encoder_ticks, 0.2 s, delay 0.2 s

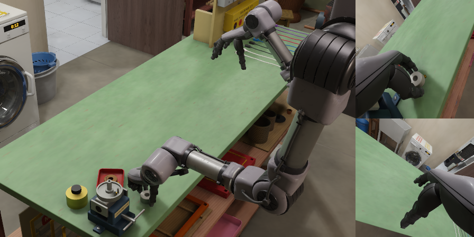R joints 17 1 113 1 -92 1, 530 -276 287, 0 0 -100, 100 0 0, 96, tips 15 -12 123, 26 105 124, 5 106 125, -16 106 122, -40 102 103. L joints 2 -4 83 15 -53 -33, 476 193 20, 0 0 -100, -90 44 0, 49, tips 15 -15 124, 23 -78 125, 5 -79 125, -11 -40 66, -27 -37 60. Torso joints 658. Base. Camera -201 990 987, 50 -67 -55, -78 -62 6
2237,2063,3331,2062,997,2054,96,15,-12,123,26,105,124,5,106,125,-16,106,122,-40,102,103,2074,2001,2996,2218,1446,1675,49,15,-15,124,23,-78,125,5,-79,125,-11,-40,66,-27,-37,60,658,0,0,2048

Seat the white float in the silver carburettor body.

2237,2063,3331,2062,997,2054,96,15,-12,123,26,105,124,5,106,125,-16,106,122,-40,102,103,2074,2001,2996,2218,1445,1675,34,15,-23,124,23,-70,125,5,-70,125,-11,-40,66,-27,-37,60,658,0,0,2048
